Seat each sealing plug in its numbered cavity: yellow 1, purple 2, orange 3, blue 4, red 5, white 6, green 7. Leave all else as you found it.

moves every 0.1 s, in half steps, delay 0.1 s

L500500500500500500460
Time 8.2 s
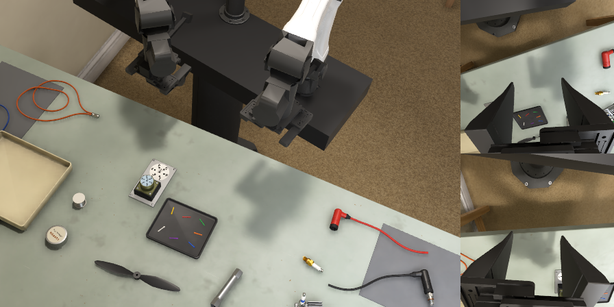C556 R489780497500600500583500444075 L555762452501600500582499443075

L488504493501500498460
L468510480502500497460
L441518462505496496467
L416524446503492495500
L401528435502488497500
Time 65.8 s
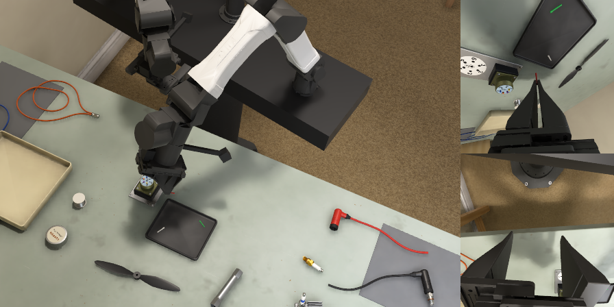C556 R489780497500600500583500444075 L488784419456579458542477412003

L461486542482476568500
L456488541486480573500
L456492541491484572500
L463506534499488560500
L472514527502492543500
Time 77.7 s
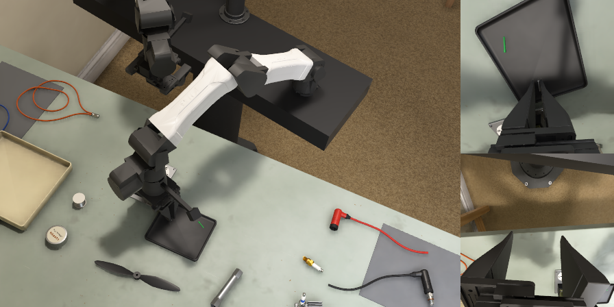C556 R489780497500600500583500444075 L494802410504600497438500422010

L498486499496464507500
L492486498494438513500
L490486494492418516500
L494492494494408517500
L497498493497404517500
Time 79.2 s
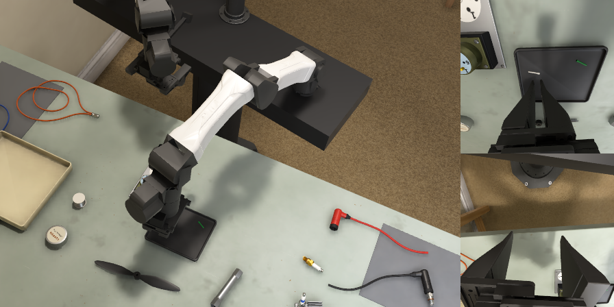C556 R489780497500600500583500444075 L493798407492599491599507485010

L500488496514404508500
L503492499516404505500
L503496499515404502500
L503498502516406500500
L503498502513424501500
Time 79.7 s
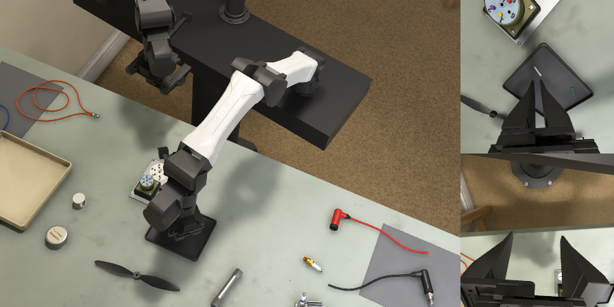C556 R489780497500600500583500444075 L494797407494600497580507559010

L503500499509444501500
L503498499504468500500
hold
L498494499
hold
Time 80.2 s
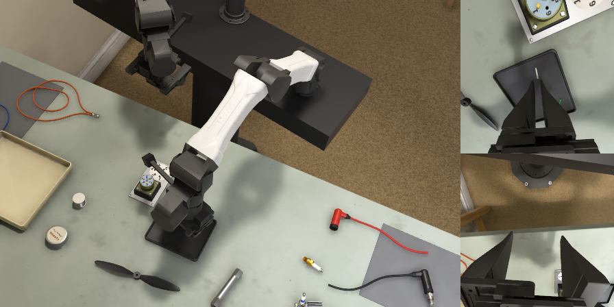C556 R489780497500600500583500444075 L494799408495600501563503578010

L500494496499496502500
L500500496501490503500
L499508497502484501500
L498518499503486499500
L500524496503492499500
L503532499504496498500
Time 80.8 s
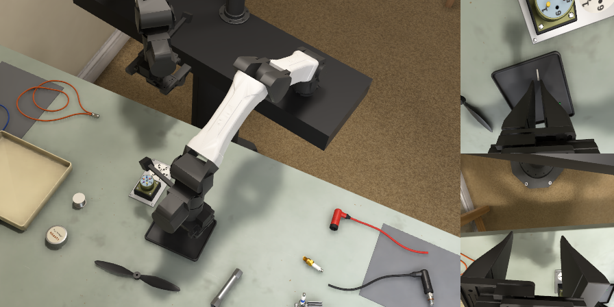C556 R489780497500600500583500444075 L494802408495600502556501583010

L505536503505498496500
L505528503
L503522502502500497500
hold
L507522500
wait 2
L505522503502500497497
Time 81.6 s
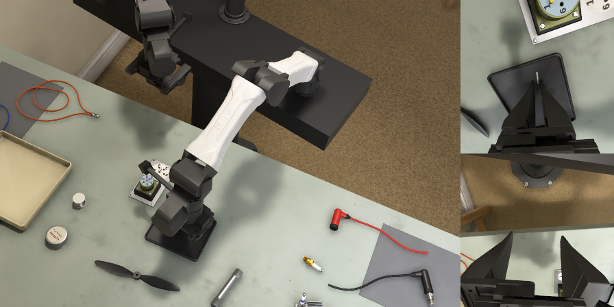C556 R489780497500600500583500444075 L494803408496600502556500583010

hold
L507524500502498497500
hold
L505522503
L505522503502500497497
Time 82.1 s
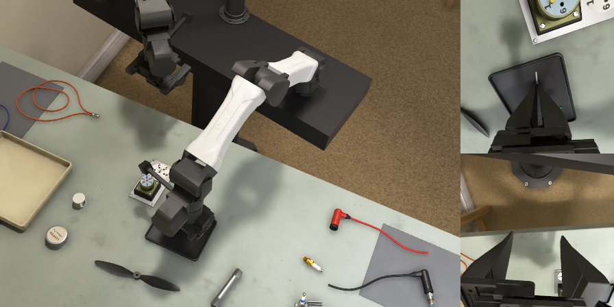C556 R489780497500600500583500444075 L494803408496600502556500583003

L505522503502500497503
hold
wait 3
L500500500500500500500
L497478498496500502500
L500460500490506505500
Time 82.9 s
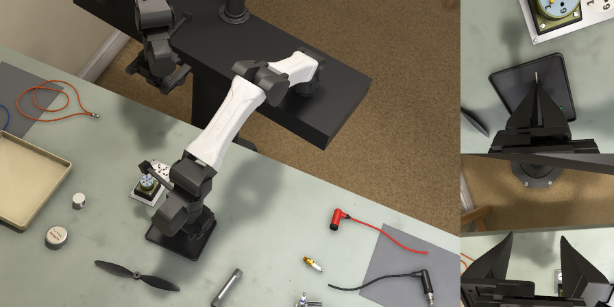C556 R489780497500600500583500444075 L494802408495600502557501582003

L498442503481516507500
L488430509469534512500
L478428510458550519500
L475442515453560520500
L479458520450562516500
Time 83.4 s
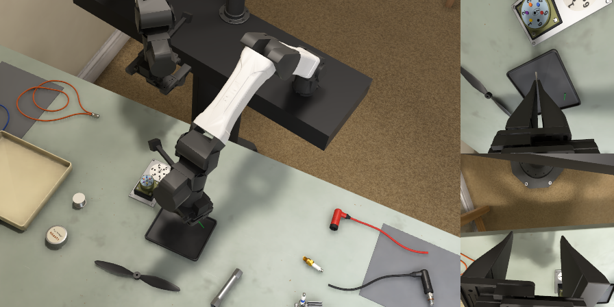C556 R489780497500600500583500444075 L491789410482596481576526560003

L481470524449562511500
L482474526446562507500
L480476525443562505500
L477476526441562504500
L477478526440558503500
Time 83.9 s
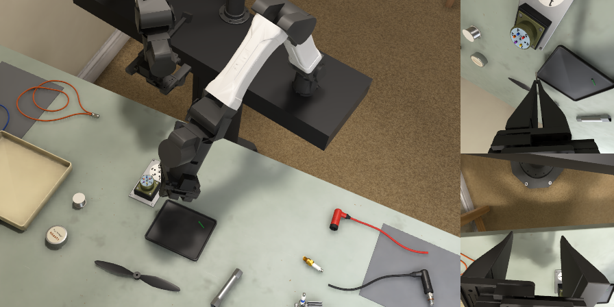C556 R489780497500600500583500444075 L485783416457578455589545494003

L477482526436556501500
L478486529434554497500
L478490529432554496500
L479500531432552492500
L481510531434548490500
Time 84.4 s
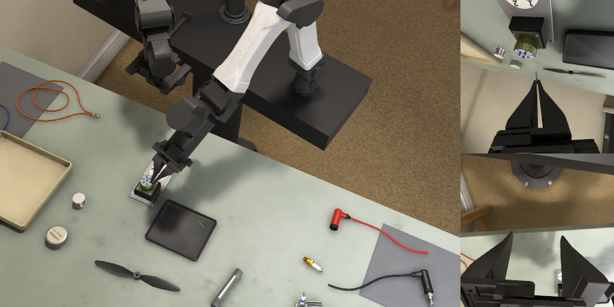C556 R489780497500600500583500444075 L481782422438555444576528442003

L482514529443538489500
L486516519459528491500
L493514512478516494500
L499512506490506497500
hold
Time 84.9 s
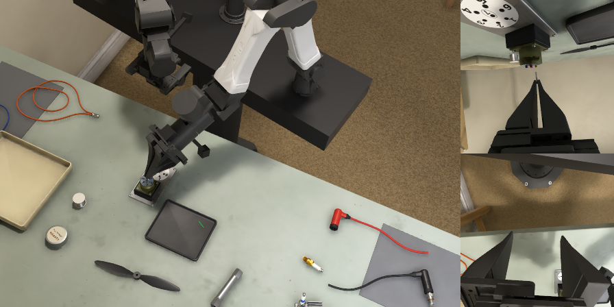C556 R489780497500600500583500444075 L478784426429541443563503423003

hold
L502512504
L502516504
L501520505
L502518504
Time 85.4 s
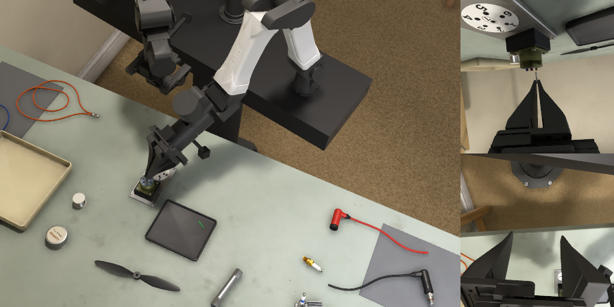C556 R489780497500600500583500444075 L478786426429542443564503423003

L504518505501500498500
L503516507502500497500
L506512506502500497500
L506506506
L507506507
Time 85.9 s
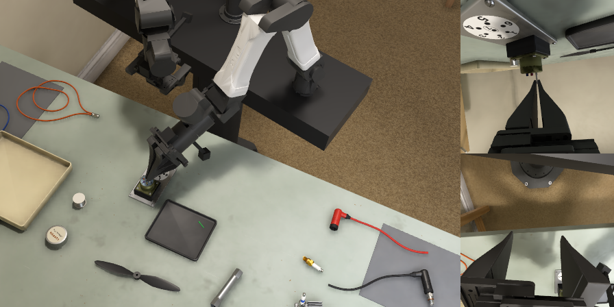C556 R489780497500600500583500444075 L478787426429542443564503423003

L507506511
L509506512501502498500
L510506511
hold
hold
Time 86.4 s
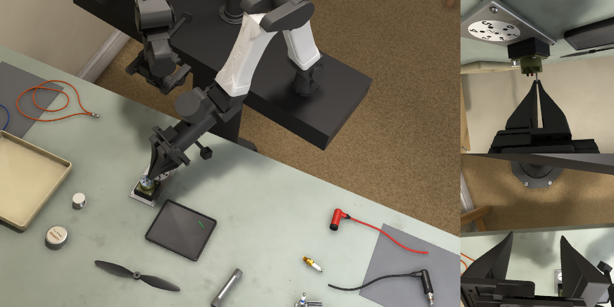C556 R489780497500600500583500444075 L479787427429542443564503423003

hold
L501512505502500497500
L501520505503500495500
hold
L501514503
L499508502501502498500
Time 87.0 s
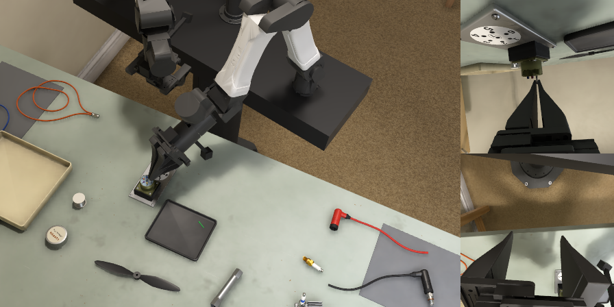C556 R489780497500600500583500444075 L480788427430543443564503423003

L496506502500502500500
hold
hold
L496500500499500502507
L496496500
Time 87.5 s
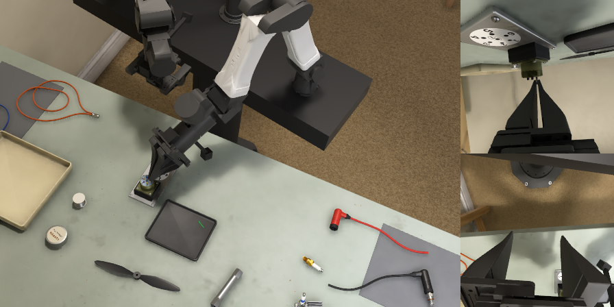C556 R489780497500600500583500444075 L479789427430542443564503423003

hold
hold
L497492501499500502500
L499484502498500503500
L499478502497500505500
L499476502
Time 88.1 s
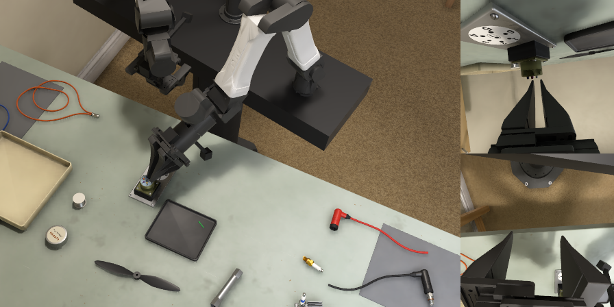C556 R489780497500600500583500444075 L479787427429541442564503423010

L499482502498500503500
L498490503
hold
hold
L507486493491506488500
L515478483482512472500
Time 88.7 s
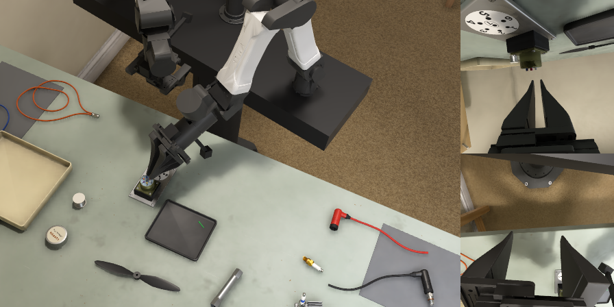C556 R489780497500600500583500444075 L479785427429540442564502423010

L527478474475522449500
L541484467472530434500
L551498466474536423500
L553508467479540419500
L549510469485546421500
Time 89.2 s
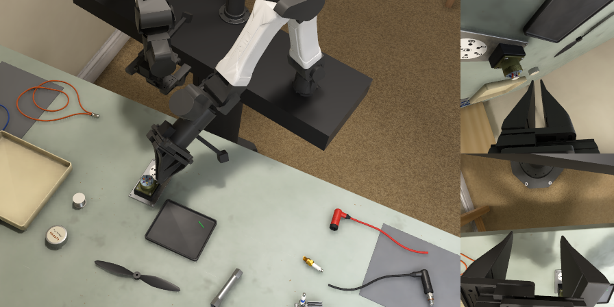C556 R489780497500600500583500444075 L490784420443564448530458415010

L545508469492548425500
L548512468498550426500
L551518470504552428500
L553526471511556432500
L553530471516556435500
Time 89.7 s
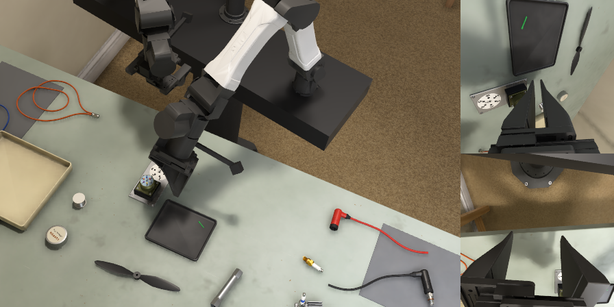C556 R489780497500600500583500444075 L499787414468587464473455415010

L553538471523556439500
L550544472529554445500
L540550480528542458500
L528548489522528471500
L515532495514514485500
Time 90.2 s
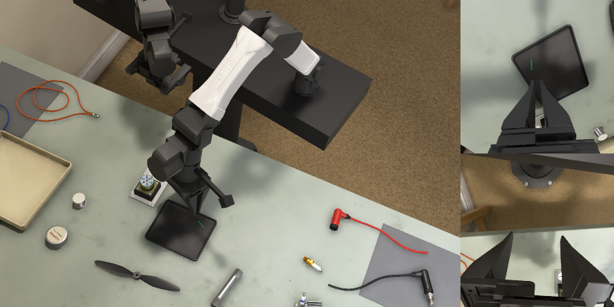C556 R489780497500600500583500444075 L510796408498599488428490431010

hold
L502504497
hold
L502504497
L504512498503500499500
L504522498505502499500
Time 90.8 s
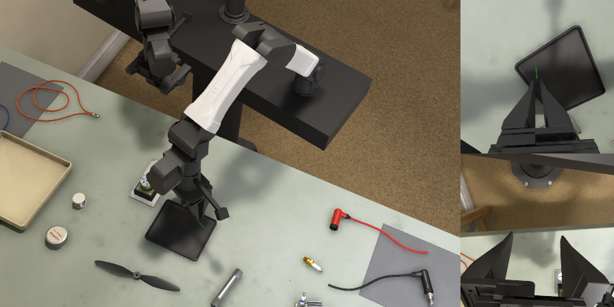C556 R489780497500600500583500444075 L511799408502600493425497434010

L501526498
L500526500505500496500
L501526503507500497500
L504526505507500497500
hold
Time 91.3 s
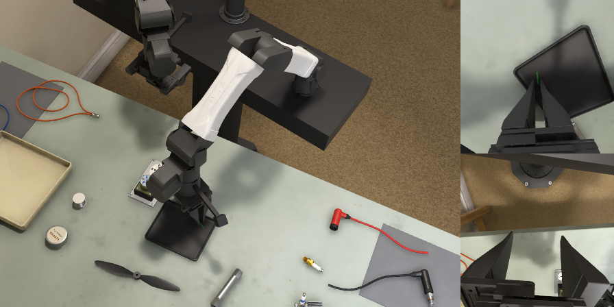C556 R489780497500600500583500444075 L511803408504600496425501434010

L504522505
hold
L503522507505500499500
hold
L502522508505500499496
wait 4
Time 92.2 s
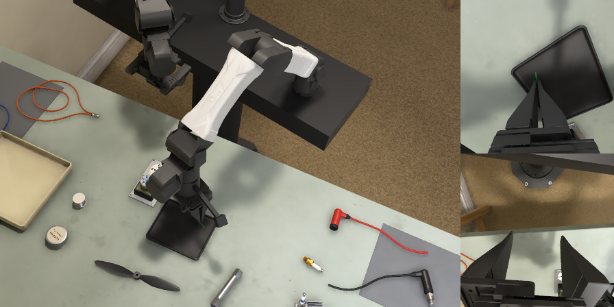C556 R489780497500600500583500444075 L511803408504600496425501434003

hold
L501500503499500502500
L498478499495500504500
L495458501490494508500
L483444508485488517500
L470438515478474529500
L472454511483476525500
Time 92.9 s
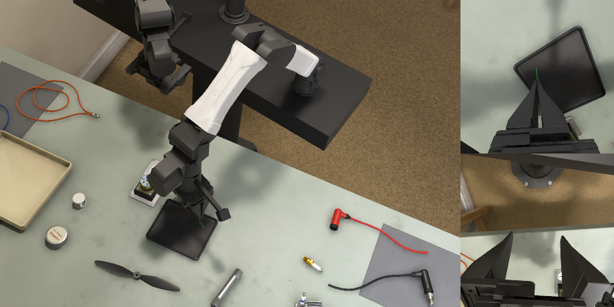C556 R489780497500600500583500444075 L509795410495599488431488429002

hold
hold
L500502504
L500500500500500500500
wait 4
L512506496505508491508
L525516490509514485500
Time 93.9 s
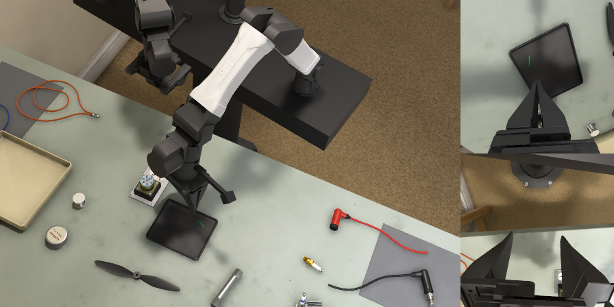C556 R489780497500600500583500444075 L508792410492598484435483426006

L526530488513516482500
L522538487513514482500
L514530492510508487500
hold
hold
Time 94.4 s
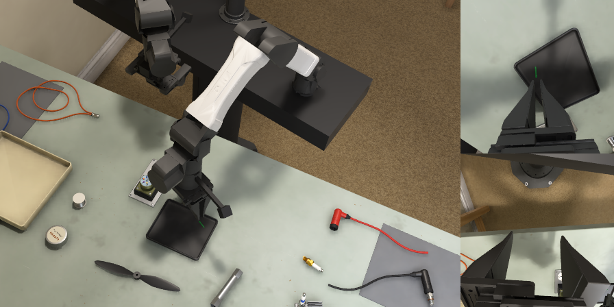C556 R489780497500600500583500444075 L511798408501600493427496431009

hold
L498512496500504500500
L496522495503506499500
L499528495504504498500
L499526497504502498500
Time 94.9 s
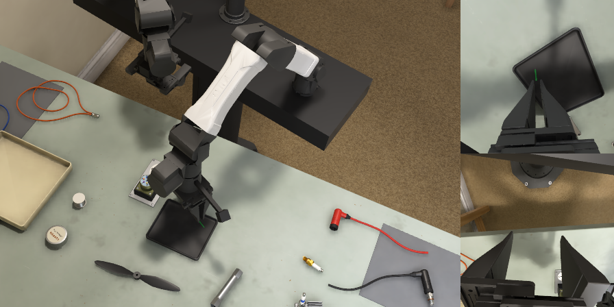C556 R489780497500600500583500444075 L511801408502600494426498433009

L502528501504500498500
L503526507507500497500
L502520504505500499500
hold
hold
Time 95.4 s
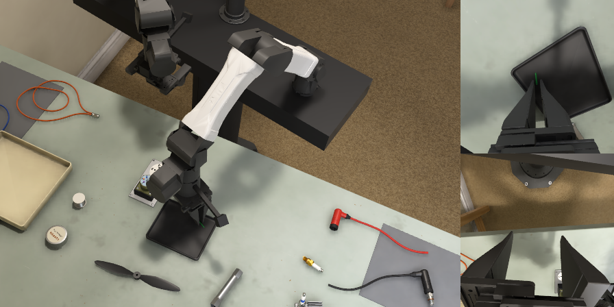C556 R489780497500600500583500444075 L511803408503600496426499433009

L501518505503500499497
hold
hold
L504520505505500499497
hold
L500520507504500500504
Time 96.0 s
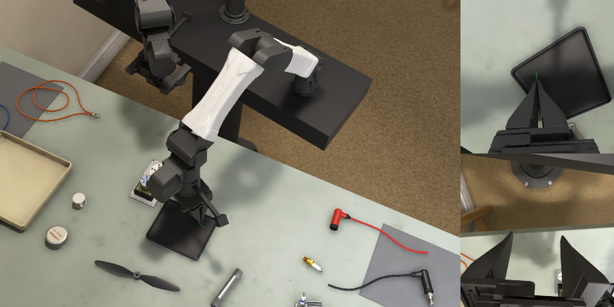C556 R489780497500600500583500444075 L511803408503600496426500433002

hold
L503520507
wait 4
L499498502499500502500
L495476497494500506500
L491456499489496510500
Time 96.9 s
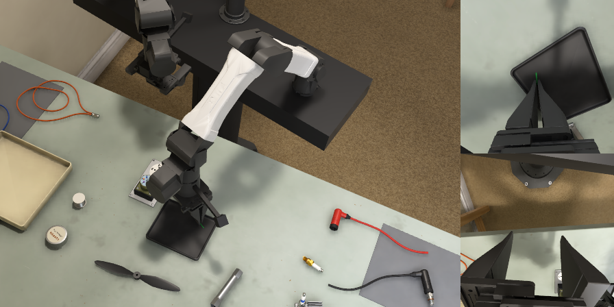C556 R489780497500600500583500444075 L511803408503600495425499433003

L482440506484488518500
L468430513476470532500
L453430520470456545500
L445442525471446555500
L445458529477444561500
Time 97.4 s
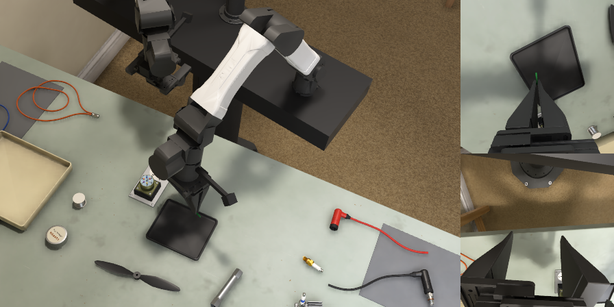C556 R489780497500600500583500444075 L505790411484596477444472422003

L447470533487444564500
L446476535493444569500
L445478532500448573500
L445478532504450575500
L444480534510454579500
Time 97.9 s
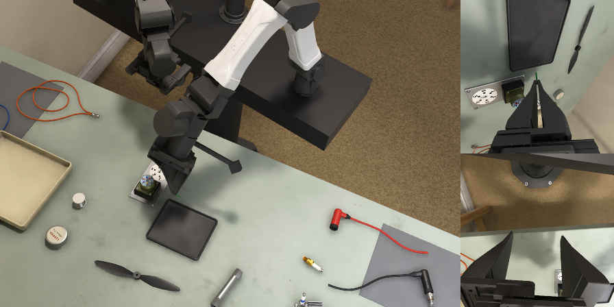C556 R489780497500600500583500444075 L492784418452576456505452412003

L440484536517456580500
L442496537525458581500
L445508537530464577500
L456516530528474562500
L469522523525482543500
